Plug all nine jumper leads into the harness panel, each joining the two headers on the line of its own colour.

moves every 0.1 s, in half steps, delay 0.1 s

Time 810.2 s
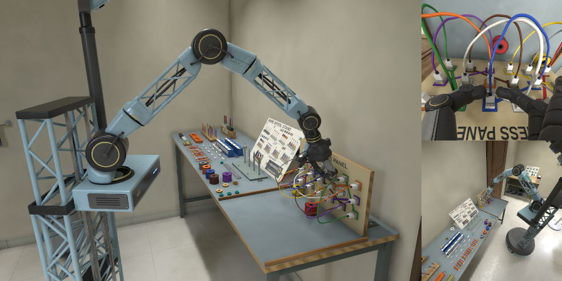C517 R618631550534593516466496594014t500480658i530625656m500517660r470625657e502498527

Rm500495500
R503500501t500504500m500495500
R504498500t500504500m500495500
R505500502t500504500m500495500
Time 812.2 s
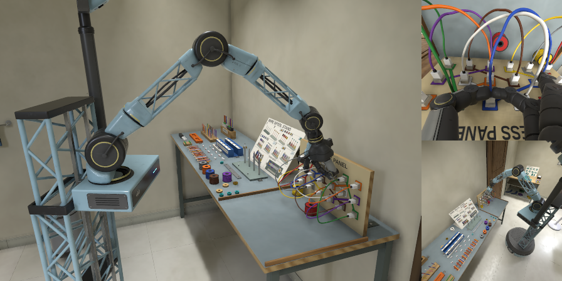C517 R621631551535592516467496594000t500487656i530600674m500508658r470611668e504500528

R500500500t500463516i500519486m500537515r500516487
R493492498t500468509m500537509
R485468493t500482503m500516503r500514487e479478506
R479442495t500486500m500508501r500506494
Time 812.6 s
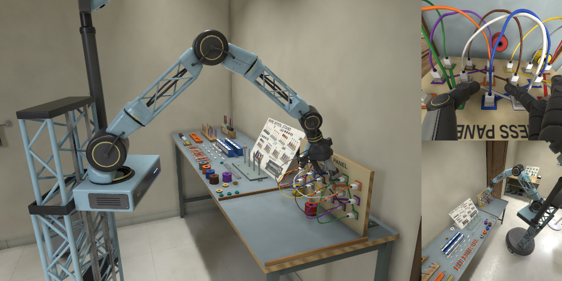C517 R620630551534593516467496594058t500460675i530622659m500541677r470617663e503499528

R466426500499500498500t500497499m500501500r500502498
R444416504499502496500t500502499i500501499m500498499r500502498
R428414507498502494500t500504500m500498500r500503497
R429424511498504494500r500505496
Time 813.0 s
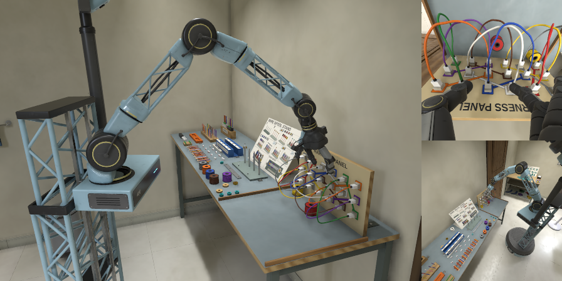C517 R613616551536592515467497594077t500448676i530624657m500548678r470621660e492488528

R440436510499504496500m500499500
R456454508r500504496
R472470504497500499500t500501500r500501499
R488486502
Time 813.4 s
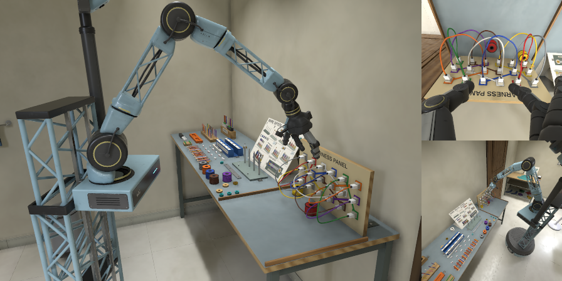C517 R599601553540591514469499595073t500451676i530625657m500547678r470625657e475476529

hold
hold
hold
hold
